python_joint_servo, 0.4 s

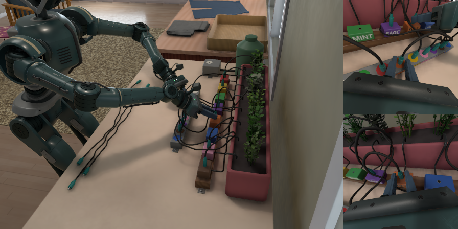R joints 77 19 -91 59 -139 29 49, 745 -75 83, 80 27 -53, 32 -95 0, 22. L joints 73 35 -94 91 -148 29 53, 617 55 54, 69 -47 -55, -57 -82 0, 22. Torso joints 326. Base. Camera 846 -1152 780, -21 81 -54, 97 23 -3
right.servo_j([1.346, 0.326, -1.597, 1.024, -2.421, 0.510, 0.863])
right.gripper.move(0.022)
left.servo_j([1.274, 0.609, -1.642, 1.586, -2.584, 0.512, 0.924])
left.gripper.move(0.022)
torso.move(0.326)
base.move(0.000, 0.000, 0.000)

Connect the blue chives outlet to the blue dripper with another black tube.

right.servo_j([1.443, 0.483, -1.632, 1.316, -2.357, 0.652, 0.861])
left.servo_j([1.400, 0.742, -1.683, 1.796, -2.434, 0.612, 0.841])
torso.move(0.325)
